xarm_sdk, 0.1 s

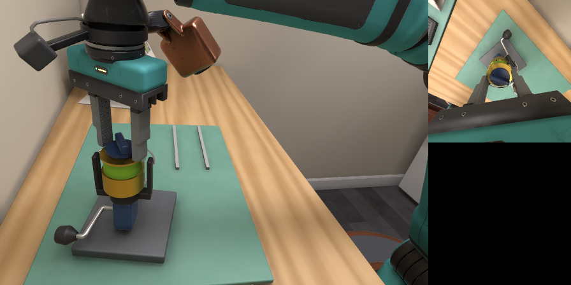R 799 -253 194, 0 0 -100, 53 -85 0, 50. Base. Camera 881 82 408, -49 -70 -52, -85 51 11
arm.set_servo_cartesian([798.9, -252.6, 193.7, 180.0, 0.0, 32.0])
arm.set_gripper_position(383)
base.move(0.0, 0.0, 0.0)

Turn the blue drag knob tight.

arm.set_servo_cartesian([798.4, -252.1, 193.7, 180.1, 0.0, 66.5])
base.move(0.0, -0.1, 0.0)
